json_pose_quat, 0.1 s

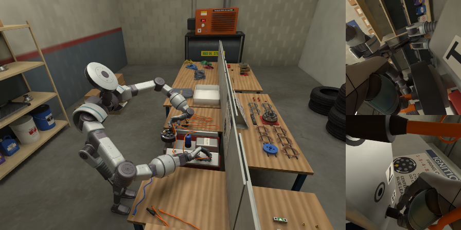R 914 -55 84, 88 4 -48, 23 84 49, 6, tips 19 41 153, 34 70 154, 9 64 154. L 582 203 164, -4 -98 -17, 98 0 -18, 5, tips 18 -47 152, 37 -70 155, 8 -74 156. Base. Camera 874 -1160 1148, -18 84 -52, 98 18 -4
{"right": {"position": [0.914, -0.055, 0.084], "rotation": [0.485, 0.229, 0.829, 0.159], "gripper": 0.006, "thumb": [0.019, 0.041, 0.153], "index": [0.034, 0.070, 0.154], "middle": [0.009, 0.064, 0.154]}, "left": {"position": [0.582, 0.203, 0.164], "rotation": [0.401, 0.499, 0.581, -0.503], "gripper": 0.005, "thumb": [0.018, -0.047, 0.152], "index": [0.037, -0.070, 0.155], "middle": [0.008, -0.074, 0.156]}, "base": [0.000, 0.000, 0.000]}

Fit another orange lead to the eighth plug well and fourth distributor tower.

{"right": {"position": [0.914, -0.053, 0.083], "rotation": [0.482, 0.229, 0.830, 0.162], "gripper": 0.000, "thumb": [0.022, 0.054, 0.150], "index": [0.033, 0.067, 0.153], "middle": [0.009, 0.060, 0.152]}, "left": {"position": [0.584, 0.204, 0.167], "rotation": [0.405, 0.500, 0.579, -0.501], "gripper": 0.000, "thumb": [0.029, -0.093, 0.126], "index": [0.028, -0.043, 0.142], "middle": [0.007, -0.044, 0.140]}, "base": [0.000, 0.000, -0.001]}
